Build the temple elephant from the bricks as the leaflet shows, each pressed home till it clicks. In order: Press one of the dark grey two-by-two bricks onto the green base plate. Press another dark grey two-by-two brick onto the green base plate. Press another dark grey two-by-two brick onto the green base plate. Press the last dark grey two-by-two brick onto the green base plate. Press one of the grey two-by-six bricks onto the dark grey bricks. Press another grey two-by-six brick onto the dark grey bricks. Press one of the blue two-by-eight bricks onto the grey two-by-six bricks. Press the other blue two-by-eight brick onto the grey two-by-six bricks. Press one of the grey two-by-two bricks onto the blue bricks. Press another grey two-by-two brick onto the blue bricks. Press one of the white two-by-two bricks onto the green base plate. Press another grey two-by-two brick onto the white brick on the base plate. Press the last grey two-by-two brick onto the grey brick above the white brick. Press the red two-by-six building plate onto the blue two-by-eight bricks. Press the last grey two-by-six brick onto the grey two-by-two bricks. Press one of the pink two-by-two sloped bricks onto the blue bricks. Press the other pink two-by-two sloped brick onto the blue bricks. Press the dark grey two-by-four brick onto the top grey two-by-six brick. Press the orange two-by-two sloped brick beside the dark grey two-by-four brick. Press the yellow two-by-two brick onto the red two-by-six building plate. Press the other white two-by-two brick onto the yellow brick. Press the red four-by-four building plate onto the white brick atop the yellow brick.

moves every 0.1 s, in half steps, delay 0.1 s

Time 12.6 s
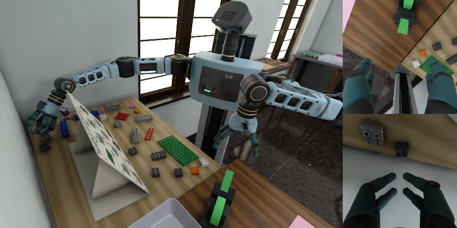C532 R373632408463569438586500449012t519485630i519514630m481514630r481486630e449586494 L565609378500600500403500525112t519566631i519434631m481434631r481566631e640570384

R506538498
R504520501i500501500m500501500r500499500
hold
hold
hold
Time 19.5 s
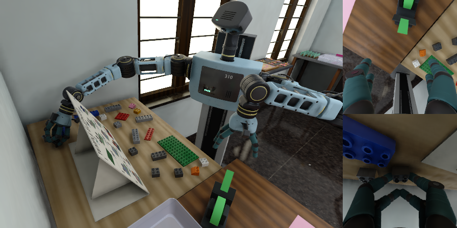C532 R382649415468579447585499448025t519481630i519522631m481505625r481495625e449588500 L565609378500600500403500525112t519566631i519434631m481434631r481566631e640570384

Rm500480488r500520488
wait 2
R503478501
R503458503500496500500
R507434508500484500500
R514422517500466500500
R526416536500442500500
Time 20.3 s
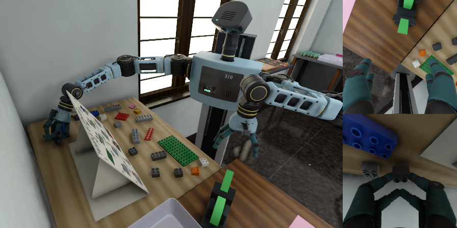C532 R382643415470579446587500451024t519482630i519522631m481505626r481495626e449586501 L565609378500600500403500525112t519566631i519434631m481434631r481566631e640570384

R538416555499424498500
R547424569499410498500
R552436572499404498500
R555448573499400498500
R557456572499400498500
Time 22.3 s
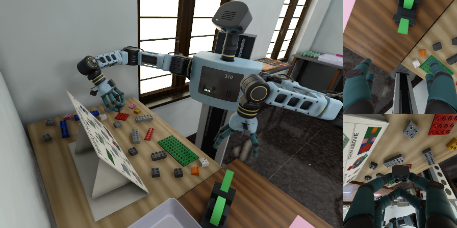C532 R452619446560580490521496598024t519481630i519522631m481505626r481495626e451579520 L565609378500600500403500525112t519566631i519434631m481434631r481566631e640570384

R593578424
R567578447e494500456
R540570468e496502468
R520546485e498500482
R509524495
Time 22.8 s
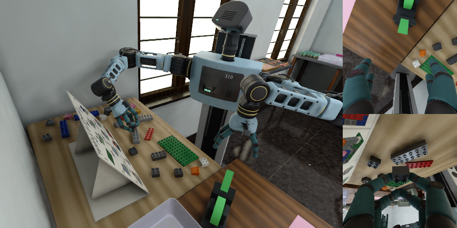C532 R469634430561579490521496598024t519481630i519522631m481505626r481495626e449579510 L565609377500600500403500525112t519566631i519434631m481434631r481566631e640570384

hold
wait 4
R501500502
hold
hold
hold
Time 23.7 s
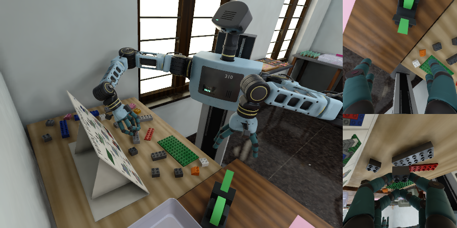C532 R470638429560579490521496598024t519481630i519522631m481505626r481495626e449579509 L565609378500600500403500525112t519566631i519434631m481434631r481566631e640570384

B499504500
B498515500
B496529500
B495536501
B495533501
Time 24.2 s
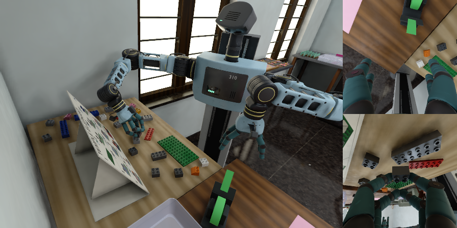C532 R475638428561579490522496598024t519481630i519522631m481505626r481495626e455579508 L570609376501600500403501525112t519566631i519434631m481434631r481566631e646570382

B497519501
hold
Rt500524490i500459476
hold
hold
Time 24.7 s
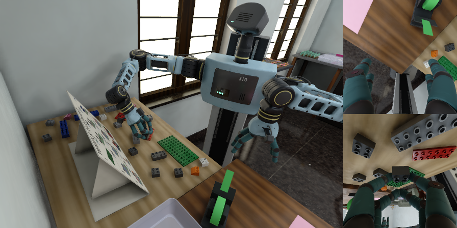C532 R484638425561579490521496598025t519481631i519522631m481505626r481495626e464579505 L580609373501600500403501525112t519566631i519434631m481434631r481566631e655570379

hold
hold
hold
R503500501500502500500
R516500503500510500500
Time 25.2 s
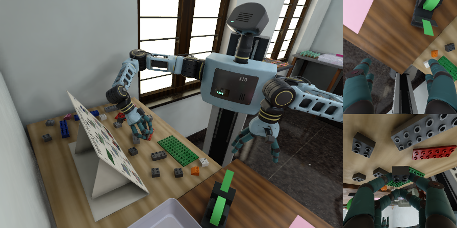C532 R485638425560579490521496598025t519481631i519522631m481505626r481495626e464579505 L580609373500600500403500525112t519566631i519434631m481434631r481566631e655570379

R532500509500520500500
R549502514500540500500
R562504518500560500500
R569510518498572501500
R571512517497574499500
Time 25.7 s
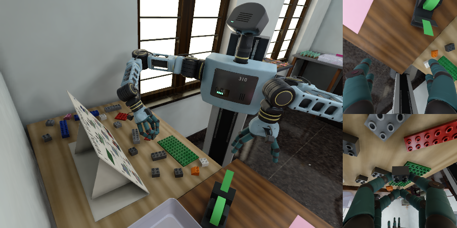C532 R492639426556579477542496591025t519481631i519522631m481505626r481495626e466581514 L581609373500600501403500525112t519566631i519434631m481434631r481566631e655570379

R559518513497562499500
R543524509499544498500
R525528507499524498500
R512526505
R505516503
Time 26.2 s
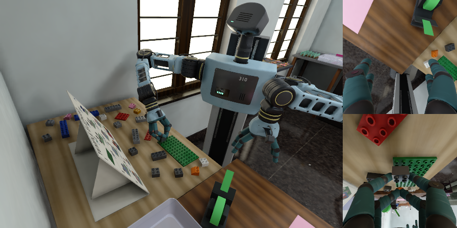C532 R503644428542579455576497565025t519481631i519522631m481505626r481495626e471583527 L581609373500600501403500525112t519566631i519434631m481434631r481566631e655570379

hold
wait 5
R500500500
R498500501498502501500
R498502501
R500504500
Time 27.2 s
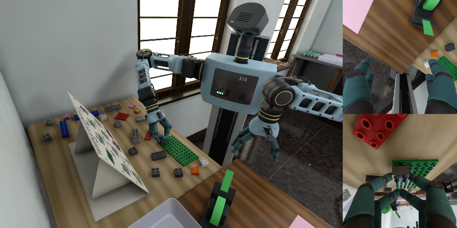C532 R503646428542579455576497565025t519481631i519522631m481505626r481495626e471584526 L581609373500600500403500525112t519566631i519434631m481434631r481566631e655570379

hold
R503504501
R503504501
R503504501
hold
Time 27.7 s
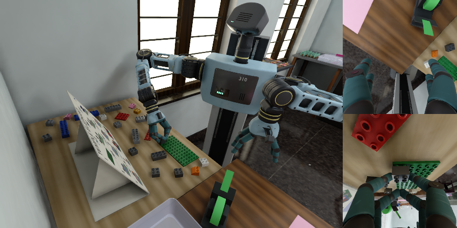C532 R503647428542578454576497564025t519481631i519522631m481505626r481495626e471584526 L581609373500600500403500525112t519566631i519434631m481434631r481566631e655570379

R501502502
hold
hold
R501500502
R501498502
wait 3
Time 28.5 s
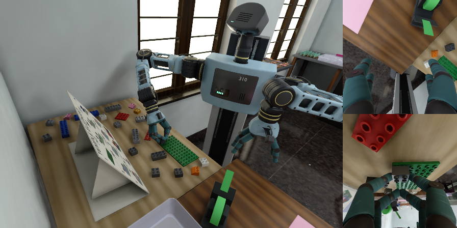C532 R503647428542578454576497564025t519481631i519522631m481505626r481495626e471584527 L580609373500600500403500525112t519566631i519434631m481434631r481566631e655570379

R503500501
R503502501i500459475
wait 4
R501506502
R501510502
R501514502
R503516501
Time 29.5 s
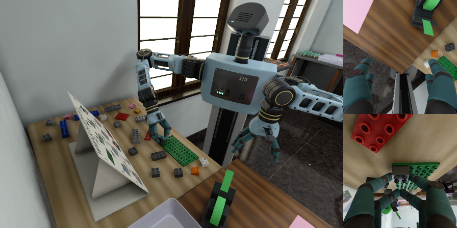C532 R503647428541578454576497564024t518481631i519522631m481505626r481495626e471583526 L581609373500600500403500525112t519566631i519434631m481434631r481566631e655570379

hold
R501512502
hold
Rt500527487i500462479
hold
R501510502t501521491i500470486m500484491r500516491
R503504501t500507498i500489497m500495497r500505497
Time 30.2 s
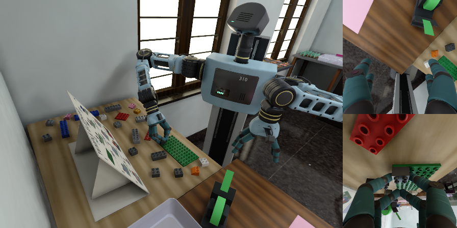C532 R503648428541579454577498564024t518481630i519522631m481505626r481495626e470583526 L581609373500600500403500525112t519566631i519434631m481434631r481566631e655570379

R503498501500500500500t500498500i500501500m500501500r500499500
R503496501t500496500i500503500m500503500r500497500
R503494501t500495500i500504500m500504500r500496500
R503482501t501489500i500511500m500517503r500483503
R503468497500496500500t501492500i500508500m500519504r500481504
R511460482501488504500i500503500m500517504r500483504
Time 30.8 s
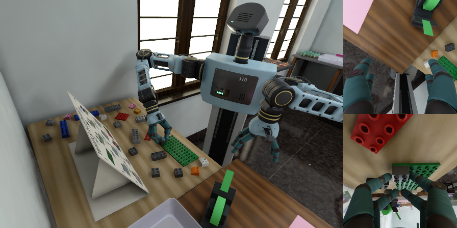C532 R503647428541579454577497564034t518476631i519526631m481509626r481491626e471584526 L580609373500600500403500525112t519566631i519434631m481434631r481566631e655570379

R523460459504474507500m500511502r500489502
R535466432507456510500
R545472410509440514500e465466331
R552476400510426518500m500502500e481454302
R555480396507420523500r500499500e507454296
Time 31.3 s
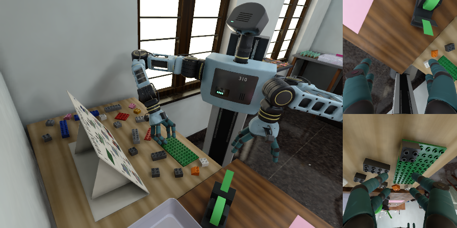C532 R508640418546583468559498581046t519469631i519531631m481529631r481471631e464580508 L580609373500600500403500525112t519566631i519434631m481434631r481566631e655570379

R559482395504416526500e533466301
R561486395502416525500e557478310
R560490399498424521500
R555498409497438518500
R543510432496456514500
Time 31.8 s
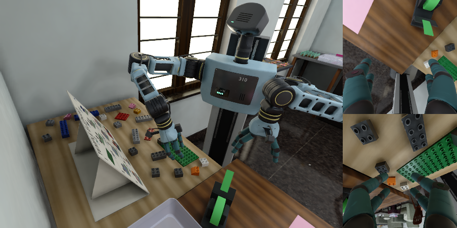C532 R519636395541591501501499600045t519469631i519531631m481530631r481470631e471573466 L581609373500600500403500525112t519566631i519434631m481434631r481566631e655570379

R530524455497472509500
R514530479495486506500
R504528492497494503500
R500518500
hold
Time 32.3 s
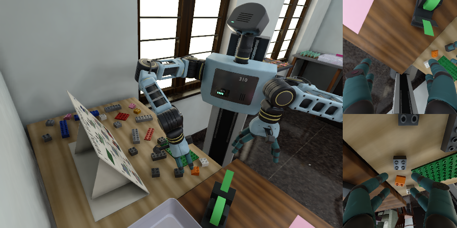C532 R525641385533594508479499598045t519469631i519531631m481530631r481470631e480575451 L581609373500600500403500525112t519566631i519434631m481434631r481566631e655570379

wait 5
R499498503
hold
hold
hold
R501512502t500502500i500496499m500497500r500503500
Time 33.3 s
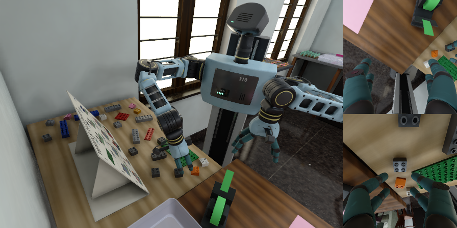C532 R525642385533594507479500598045t519469631i519531631m481530631r481470631e480575451 L581609373500600500403500525112t519566631i519434631m481434631r481566631e655570379

R501526504499500498500t500509499i500486497m500487498r500513498
R501536504t500503500i500494499m500495499r500505499
R499538504t500510498i500485497m500485497r500515497
R501532502t500497501i500506502m500506502r500494502
R501522502m500507502r500493502
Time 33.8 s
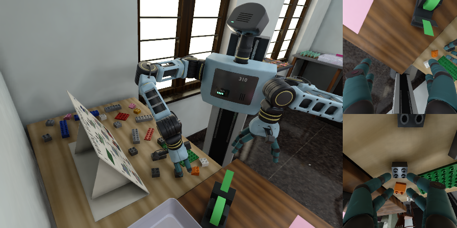C532 R525648385534594507479500598025t519477630i519519629m481519629r481481629e480578451 L581609373500600500403500525112t519566631i519434631m481434631r481566631e655570379

R501514502i500511502
hold
Ri500502500m500502500
hold
hold
Rt500512500i500488500m500487500r500513500
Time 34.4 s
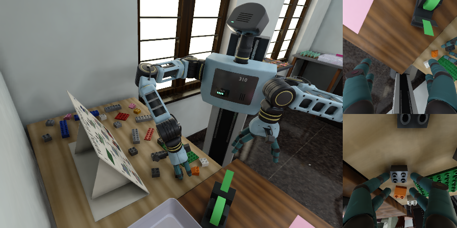C532 R525650385534594507479500598041t519472631i519529631m481528631r481472631e480580451 L581609373500600500403500525112t519566631i519434631m481434631r481566631e655570379

Rm500488500
Rt500512500i500488500m500488500r500512500
Rt500500499i500500499
Rt500507497i500490496m500493497r500507497
Rt500516493i500475490m500481491r500520490
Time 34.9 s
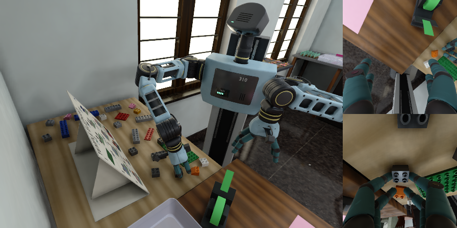C532 R525650385534594507479500598028t519479632i519524632m481515631r481485631e480579451 L581609373500600500403500525112t519566631i519434631m481434631r481566631e655570379

Rt500525489i500463481m500470482r500530481
Rt500526488i500461479m500473482r500527482
Ri500460479m500477485r500523485
Rr500522485
hold
Ri500461479
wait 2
R501480502
R499462504
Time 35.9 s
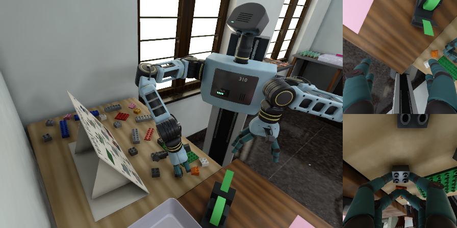C532 R525650385534594507479500598025t519481630i519522631m481506627r481496626e480579451 L581609373500600500403500525112t519566631i519434631m481434631r481566631e655570379

R498454520500496500500
R495458544500492500500
R489468577500484500500
R484476608503476501500e456478566
R480484630503468501500
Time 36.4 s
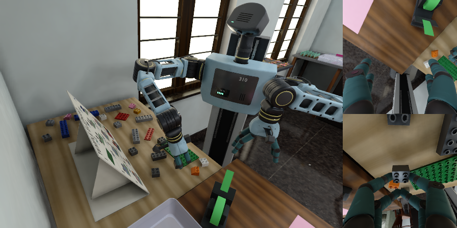C532 R524642391533594508475501597025t519481630i519522631m481506627r481496626e476575456 L581609373500600501403500525112t519566631i519434631m481434631r481566631e655570379

R480490643503462501500
R481494646504460501500
R480498647505458503500
R482504642504462501500
R483508631504468501500
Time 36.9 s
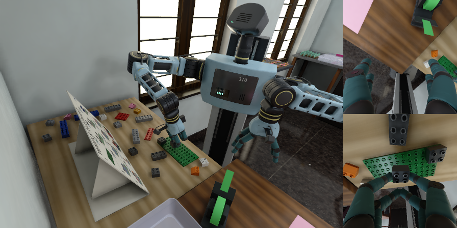C532 R520640421528594517450499587025t519481630i519522631m481506627r481496626e466574477 L581609373500600501403500525112t519566631i519434631m481434631r481566631e655570379

R487518605504476501500
R492524574503484501500
R494528542e497504524
R498526520e500504506
R500518506e501500496
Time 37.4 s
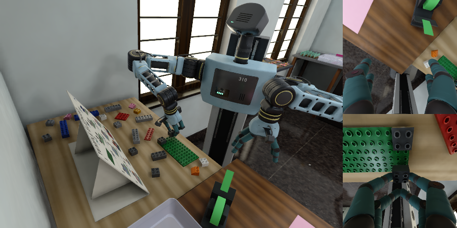C532 R517644442524594523436498577025t519481630i519522631m481506627r481496626e463577493 L581609373500600501403500525112t519566631i519434631m481434631r481566631e655570379

hold
hold
hold
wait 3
R503500503502500499500
R505500503501500497500
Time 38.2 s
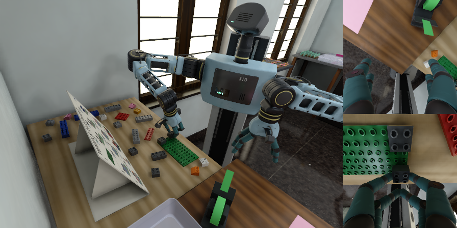C532 R517646443524594523436498577025t519481630i519522631m481506627r481496626e463577493 L581609373500600500403500525112t519566631i519434631m481434631r481566631e655570379

R505502503
R503504501i500460478
R501506502
R501506502
R503506501
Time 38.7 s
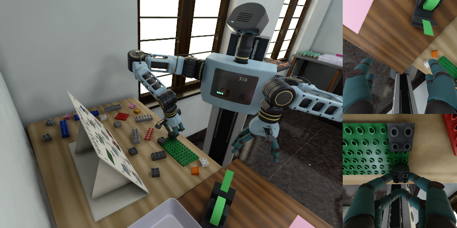C532 R518647443525594524436498577025t519481630i519522631m481506627r481496626e463577492 L581609373500600500403500525112t519566631i519434631m481434631r481566631e655570379

R503504501
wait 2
R501504502
R501508502
R501510502
R501512502
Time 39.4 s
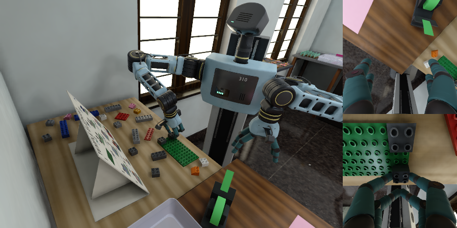C532 R518648443525594524436498577025t519481630i519522631m481506627r481496626e463577492 L581609373500600500403500525112t519566631i519434631m481434631r481566631e655570379

R500514500
R500514500
Rt500524490
Rt500525489i500460479
hold
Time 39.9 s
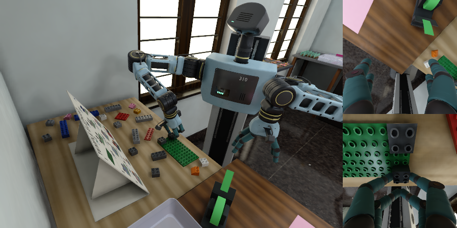C532 R518649443525594523436498577024t518482630i519523631m481506627r481496626e463578492 L581609373500600500403500525112t519566631i519434631m481434631r481566631e655570379

hold
R501514502504498501500
R501518502
R501518502504500501500
hold
hold
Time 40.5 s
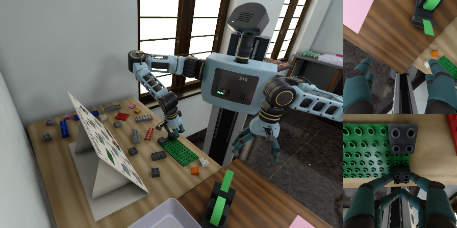C532 R518649443524594524436496577024t518483629i519524631m481506627r481496626e464578491 L581609373500600500403500525112t519566631i519434631m481434631r481566631e655570379

hold
R501520502504498501500
R501522502506498500500
R501522502506500500500
hold
hold
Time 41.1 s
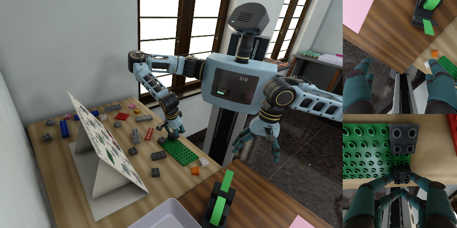C532 R518650442522594526436494577024t518484628i519525631m481506627r481496626e464577489 L581609373500600500403500525112t519566631i519434631m481434631r481566631e655570379

hold
R499508504502498499500t500511496i500477492m500488493r500512493
R501500502500498500500t501500500i500499500m500499500r500499500
R501498502t500498500i500502500m500502500r500498500
R501496502t500496500i500504500m500504500r500496500
R501482502t500488501i500509499m500516502r500484502
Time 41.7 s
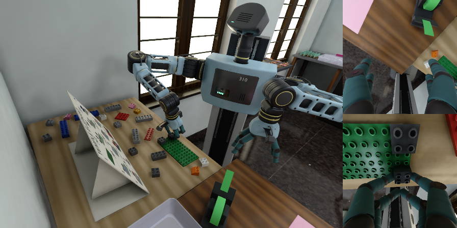C532 R518649442521594526436493576028t518483628i519527632m481507627r481493627e464577488 L581609373500600501403500525112t519566631i519434631m481434631r481566631e655570379

R497466497t500485502i500509499m500519503r500481503
R476458483497502503500t500490502i500504500m500517503r500482503
R450460468492502507500t501496501i500497500m500511502r500488502
R420466446485502511500m500506501
R396472430480500517500m500504501r500496501
